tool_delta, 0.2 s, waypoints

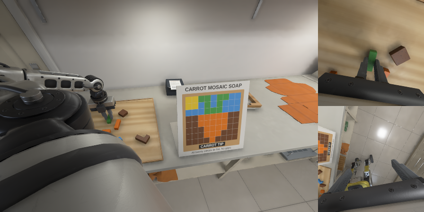R 413 102 -60, 0 100 0, 66 0 -75, 110. L -274 462 423, 2 100 0, 99 -2 17, 18. Base. Head 49 42. Camera 495, 0 67 74, 100 0 0

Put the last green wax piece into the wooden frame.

L510521457500500521482 B500500500 E500500
